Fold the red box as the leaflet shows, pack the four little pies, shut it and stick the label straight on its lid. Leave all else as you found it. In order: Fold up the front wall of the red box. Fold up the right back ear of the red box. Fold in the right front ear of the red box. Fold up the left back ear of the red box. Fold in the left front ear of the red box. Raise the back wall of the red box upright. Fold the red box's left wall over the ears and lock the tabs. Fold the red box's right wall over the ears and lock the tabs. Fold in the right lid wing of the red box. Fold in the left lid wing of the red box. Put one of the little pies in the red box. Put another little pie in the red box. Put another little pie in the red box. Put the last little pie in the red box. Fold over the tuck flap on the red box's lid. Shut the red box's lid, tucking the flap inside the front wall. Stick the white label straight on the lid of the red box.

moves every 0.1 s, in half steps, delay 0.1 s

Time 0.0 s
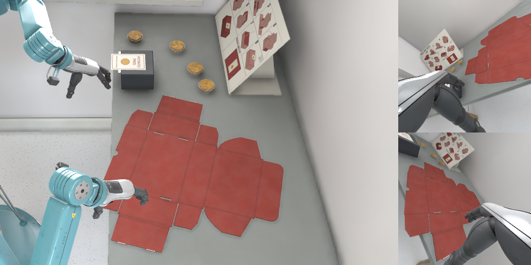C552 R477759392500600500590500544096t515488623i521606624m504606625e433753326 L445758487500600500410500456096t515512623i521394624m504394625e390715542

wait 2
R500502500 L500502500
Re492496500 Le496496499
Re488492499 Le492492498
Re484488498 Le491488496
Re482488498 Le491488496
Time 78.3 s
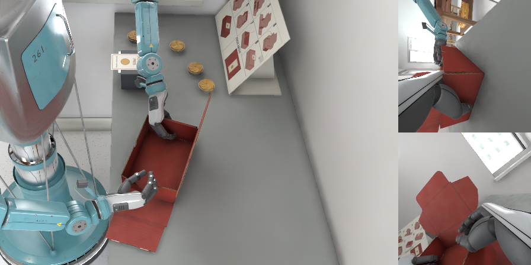C552 R493772424542510590590489459005t516536623i521556625m504557624e397730377 L510787474561578484525500597005t513463623i521443623m504442624e476702559

R504500499498500501500t500476501i500521501m500521501 L502508500
R509484496488500514500t499478500i500522499m500523500 L502506500t500501500i500498500m500498500
R510466492478502523500i500515499m499519500 L502500500497500495500t500502500i500498500m500497500
R503452488473502524500t500494500m499514500 L497478497496492501500t500503500i500496500m500496500
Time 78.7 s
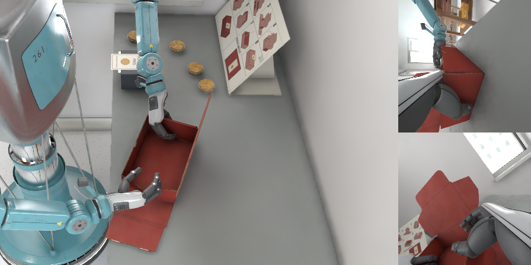C552 R493771424542515590591490459045t515515625i521576626m505575625e395729375 L510787474562577484525500597009t513465623i521441623m504441624e476702559

R492448484470502521500m500504500 L491456494492482506500t501512500i500489501m500490501
R479458476470502521500m500499500 L490448491489476512500t502511501m500490502
R471472468470502521500m500497500 L489454493487472518500i500493501m500493501
R466484463470502521500 L492458492489470520500i500497501
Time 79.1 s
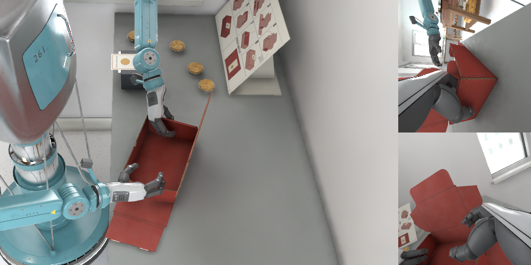C552 R491762419538543582591498459061t515509625i521584625m504586625e388719361 L508779473558580487512507599030t514476624i521431624m504430625e477699562

R466488463470502521500 L492460492489468520500t501502500m500499500
R468492463470502523500 L490462491489468520500m500499500
R468496463472502522500 L487466493487470519500
R471504458481508518500 L486470490487470519500e500500502
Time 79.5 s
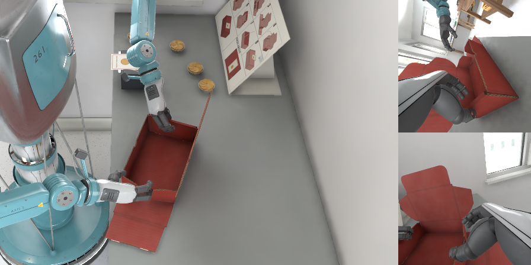C552 R484760411531565570590504457060t515509625i521584625m504585625e386710352 L505770471548587493487515598035t515479624i521429625m504429625e476698563

R475510453492516517500 L482474487489470520500
R481510458498526516500e483490496 L481478485489470520500
R489508469500532518500e488504507 L477486484489470520500
R494506476501534521500 L477492486487468519500
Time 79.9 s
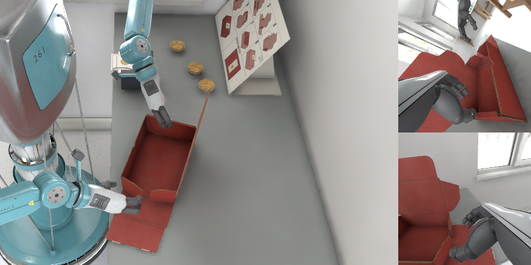C552 R479762402531573561582512444060t515509625i521584625m504584625e382708350 L501766469536593494464519591035t515478624i521429625m504428625e476699562

R493506478501534523500 L477498486489468520500
R494506476499534520500 L477500484489470520500
R494508476499534520500 L479502485489470520500
R496510476499534520500 L481504487487470519500
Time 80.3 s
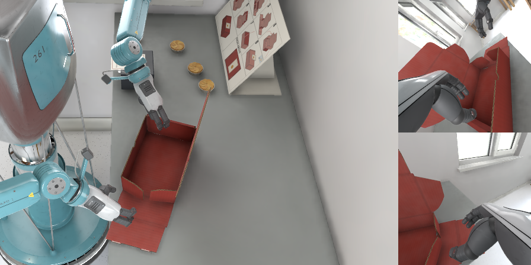C552 R478763397534577555566522428060t515509625i521584625m504584625e382711353 L497765466525597494444520580035t515478624i521429625m504428625e474704560

R498510477499534522500 L480506489487470519500
R498512475499536522500 L482506489489470520500
R498514473499536522500 L482506489489468520500
R500518475499534520500e528524521 L483506492489468520500e489520485
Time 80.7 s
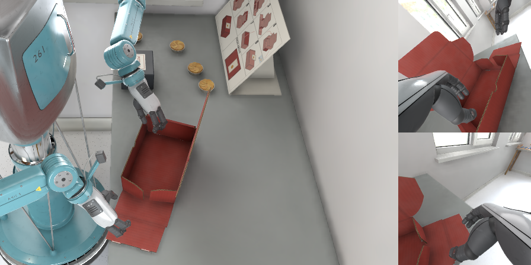C552 R477765391534582546542530414060t515509625i521584625m504584625e385716358 L492766464513599489425517564035t515478624i521429625m504428625e471709558

R501522478499534520500e534524523 L483506492489470520500
R504528483499534520500 L485506492489470518500
R507532487499534522500 L487506493489470520500
R510536492499534522500 L487506493489470520500
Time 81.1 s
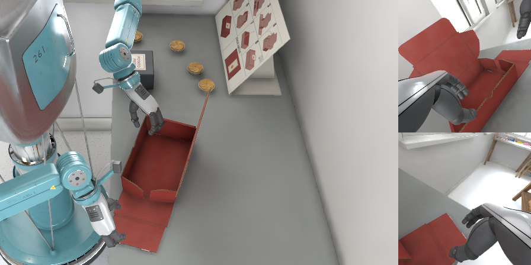C552 R477771386531588536511535407060t515509625i521584625m504584625e393723365 L488767461500598482410508542035t515478624i521429625m504428625e467715554

R511540497499534520500 L489504493489472518500
R511550499500528518500 L493502496493482511500
R508558500499522514500 L498502500497492503500
R506540501
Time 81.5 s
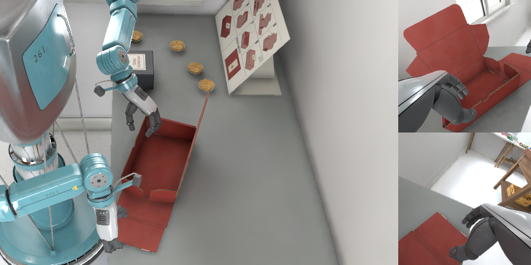C552 R479780385525592530485534407060t515509625i521584625m504584625e402728374 L486768460493597475404500526035t515478624i521429625m504428625e465717553

R501516502500504502500
hold
hold
hold
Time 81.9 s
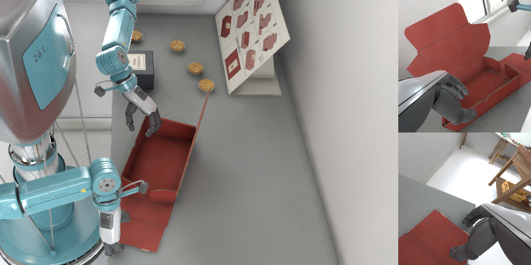C552 R479784385525593529481534408060t515509625i521584625m504584625e402729375 L486768460494597475403500526035t515478624i521429625m504428625e465718553

hold
hold
L498498501
hold
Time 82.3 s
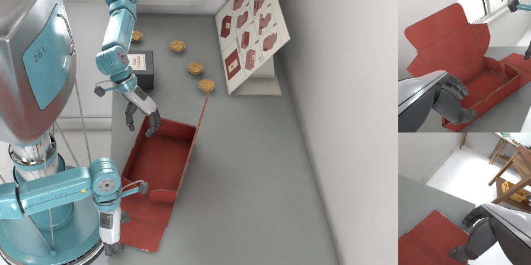C552 R480784385525593529481534408060t515509625i521584625m504584625e402729375 L486768460494597475403500526035t515478624i521429625m504428625e465717553

L498500501
hold
hold
hold
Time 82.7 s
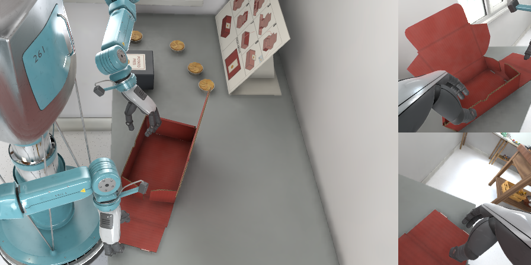C552 R480784385525593529481534408060t515509625i521584625m504584625e402729375 L485768460494597475403500526035t515478624i521429625m504428625e464718553

L498522500t500495500i500505500m500505500
L494546499500498500500
L492556498i500505500m500505500e486514490
L494550499500498500500t500496500i500505500m500505500
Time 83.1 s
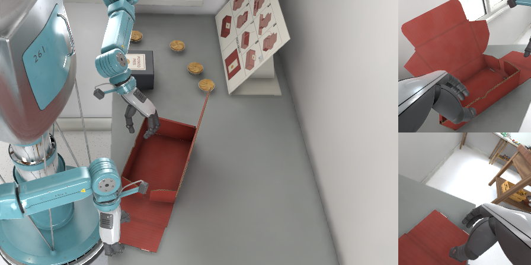C552 R480784385525593529481534408060t515509625i521584625m504584625e402729375 L485772460494597475403500526028t515475624i521432625m504432625e463719553

L496532499500498500500i500505500m500505500
Lt500496500i500505500m500505500
Lt500496500i500505500m500505500
Lt500496500i500505500m500505500
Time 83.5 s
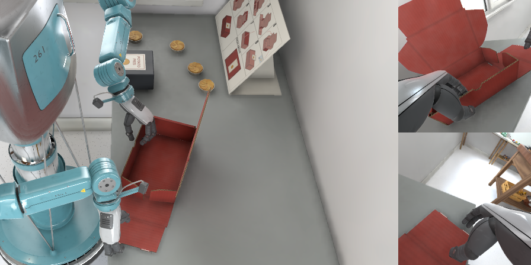C552 R479784385525593529481534408060t515509625i521584625m504584625e402729375 L484779460494597475403500524017t515470624i521439625m504438625e461721551

Lt500496500i500505500m500505500
Lt500496500i500505500m500505500
Lt500496500i500506500m500505500
Lt500496500i500501500m500500499
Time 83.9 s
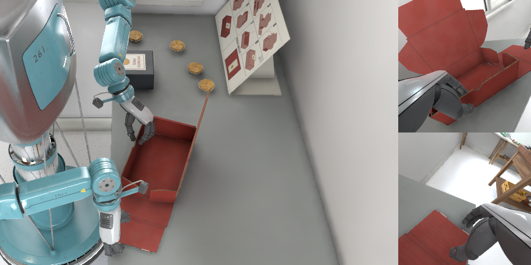C552 R480784385525593529481534408060t515509625i521584625m504584625e402729375 L484779460494597475403500524006t516466624i521444626m504444626e461721551

Lt499496500
L500502500t499496500m500498500
Lt500495500
Lt500499499i500502499
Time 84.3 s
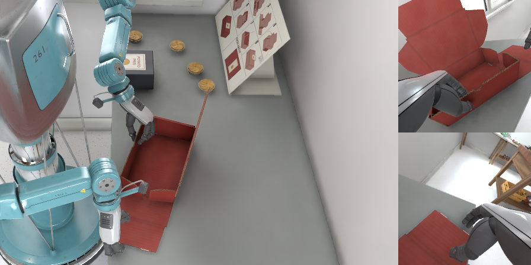C552 R479784385525593529481534408060t515509625i521584625m504584625e402729375 L484779460494597475403500524002t515462625i521445626m504443625e461721551

Lt501490496i500509497m500503499
Lt502480491i499514494m500506497
Lt503475488i498518492m501508496
L507488498501500506500
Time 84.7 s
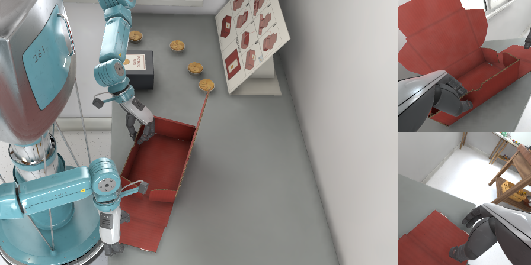C552 R480784385525593529481534408060t515509625i521584625m504584625e402729375 L484779460494597475403500524000t515459623i522447625m504445624e461721551

L517468496502500519500
R503498505504498499500 L524450494503500528500
R507496514513496497500 L527446492503500530500
R507496522522494495500e494496492 L520456493502500523500
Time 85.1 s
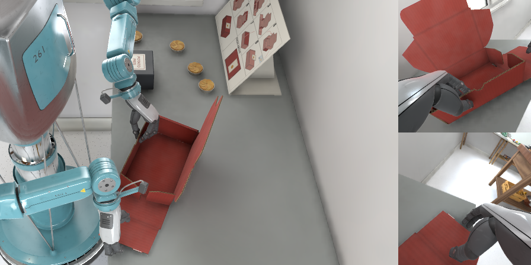C552 R480784386525592531482536408060t515509625i521585625m504584625e402729375 L487772459481595477404486524000t517460624i528449625m505446624e468716550

R508496527524492494500e492496492
R506496524520494495500i500496500e493498494 L500494498499502504500
Ri500493500
R502484515503496497500i500491501 L493512496498500493500
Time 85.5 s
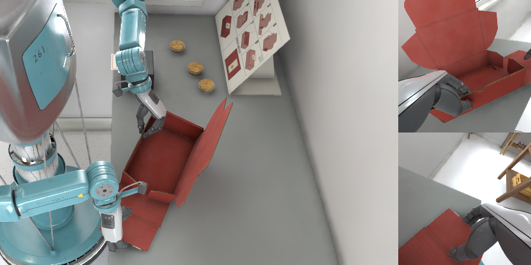C552 R481783390527586544487548413065t515509625i521591625m504587625e401728373 L489768459473594478405478524000t515460624i527449625m505446624e470714550

R501458521499490496500i500490501m500497500 L484534498496500483500t505475489i492516492
R499442529498482491500i500489501m500496500 L473550500494500474500e463528507
R497440528493474486500i500494500m500499500 L470558505495500470500
R493450527490468483500 L476550504498500475500t507475488i497516492
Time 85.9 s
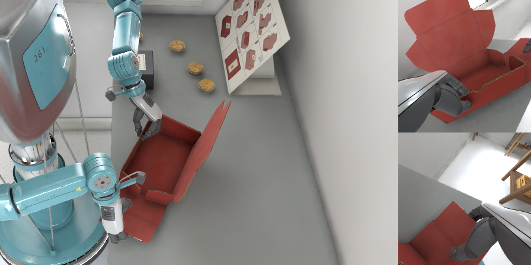C552 R481774394527585545497547412058t515509625i521582626m504583625e400727371 L486775459486596476403492524000t513460623i522449625m505446624e464719551

R494464525488466483500m500501500 L487540503
R493476519487466485500i499499500 L495530503
R495480519487466485500i499500500 L501520504502500500500
R495484519487466485500i500499499 Lt504474489i499514493
